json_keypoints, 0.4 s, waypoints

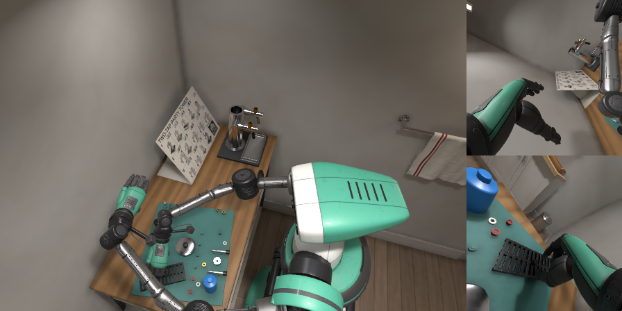R 557 139 845, 16 13 -98, -29 95 8, 13, tips 15 27 124, 15 67 125, 6 44 74, -10 40 66, -22 39 60. L 643 31 1162, 42 -50 -76, 14 86 -49, 96, tips 15 12 123, 21 -106 124, 4 -106 125, -13 -107 122, -28 -104 102. Base. Camera 169 501 2084, 18 -62 -76, -95 -30 2
{"right": {"points": [537.9, 122.9, 962.5, 561.8, 123.2, 843.7, 552.1, 154.9, 846.5], "thumb": [14.8, 26.9, 124.2], "index": [15.0, 66.7, 125.3], "middle": [6.4, 43.6, 74.1], "ring": [-9.8, 40.2, 65.9], "little": [-21.5, 38.9, 59.9]}, "left": {"points": [592.7, 90.7, 1253.2, 650.5, 80.5, 1133.5, 634.6, -19.3, 1190.6], "thumb": [15.0, 12.0, 123.1], "index": [21.1, -105.7, 124.2], "middle": [4.0, -106.2, 125.3], "ring": [-12.5, -106.9, 121.5], "little": [-28.2, -104.4, 102.2]}, "base": [0.0, 0.0, 0.000]}

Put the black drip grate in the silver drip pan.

{"right": {"points": [535.5, 132.9, 935.0, 559.5, 133.2, 816.2, 549.4, 165.3, 819.0], "thumb": [14.5, 26.5, 124.5], "index": [14.8, 67.1, 125.3], "middle": [6.3, 43.7, 73.7], "ring": [-9.4, 40.3, 66.0], "little": [-20.8, 38.8, 59.3]}, "left": {"points": [592.6, 90.6, 1253.3, 650.4, 80.4, 1133.6, 634.4, -19.3, 1190.7]}}
